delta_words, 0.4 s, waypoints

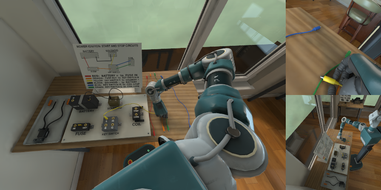R 146 646 259, 23 97 8, 32 0 -95, 6, tips 17 32 107, 18 62 108, 6 44 74, -10 40 66, -21 39 60. Base. Head -29 57. Camera 645, 0 84 54, 100 0 0

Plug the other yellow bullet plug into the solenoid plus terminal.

R right 0 close 6t500505500i501492500m500500500r499500500l500500500 B500500500 E501500
